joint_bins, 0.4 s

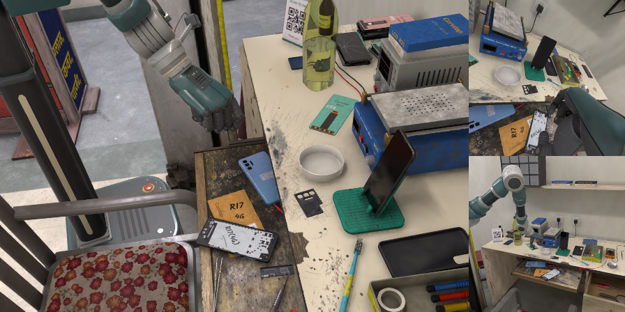R joints -1 129 -53 131 21 -35 135, 306 -490 225, 2 1 -100, 65 -76 1, 19, tips 17 22 107, 17 70 108, 6 44 75, -10 40 66, -21 39 59. Torso joints 703. Camera 164 -1154 772, 18 71 -68, 94 -32 -9

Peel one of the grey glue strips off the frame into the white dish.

106 98 152 108 166 89 138 49 128 130 129 128 128 128 128 128 128 128 128 128 128 128 128 128
